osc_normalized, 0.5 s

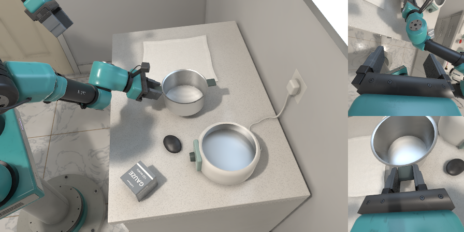R 669 -226 111, 76 -30 -57, -37 -93 0, 32. L 478 -36 337, 32 -52 -79, -32 -85 43, 94. Camera 435 -798 806, 27 52 -81, 86 -51 -4

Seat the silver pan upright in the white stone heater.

[-0.002, -0.027, 0.181, 0.000, 0.000, 0.000, 1.00, 0.000, 0.000, 0.000, 0.000, 0.000, 0.000, -1.00]
